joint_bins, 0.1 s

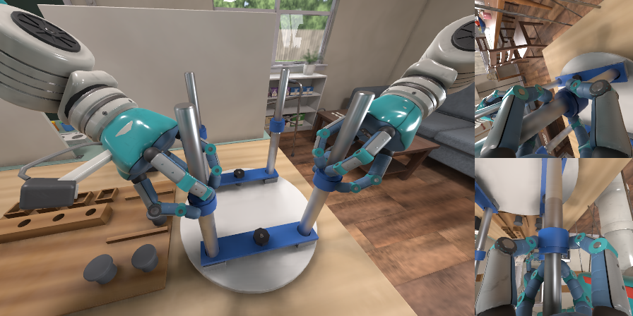R joints 46 72 -64 118 -61 49 65, 328 -173 1013, -18 73 -66, -80 28 52, 32, tips 0 -33 123, 31 0 122, 0 12 117, -12 0 117. L joints 96 41 -118 113 -6 17 122, 310 6 1013, -28 -70 -65, -49 69 -53, 28, tips 0 30 123, 12 0 117, 0 -12 117, -34 0 123. Torso joints 562. Base. Head -8 36. Camera 163 -13 1172, 80 -11 -59, -14 -99 0

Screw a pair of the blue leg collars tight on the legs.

127 134 123 138 112 108 154 33 128 128 128 128 128 128 128 128 128 128 128 128 128 122 129 116 123 150 121 28 128 128 128 128 128 128 128 128 128 128 128 128 128 128 128 128 128 128
